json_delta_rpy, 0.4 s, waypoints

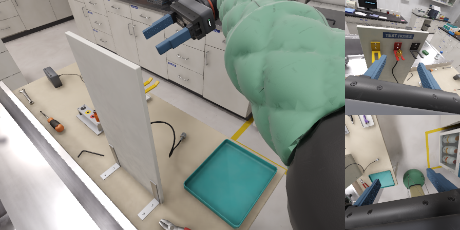R 825 99 1384, 0 0 -100, 0 -100 0, 110. L 768 475 1304, 36 87 -32, 92 -38 0, 75. Camera 412 782 1518, 53 -50 -69, -73 -68 -6

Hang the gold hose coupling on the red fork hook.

{"right": {"position": {"x": -0.4, "y": 0.7, "z": -0.3}, "rotation": {"roll": 0.0, "pitch": -0.1, "yaw": 0.0}}, "left": {"position": {"x": -4.0, "y": -17.4, "z": 5.7}, "rotation": {"roll": -0.1, "pitch": 0.4, "yaw": 0.3}}}
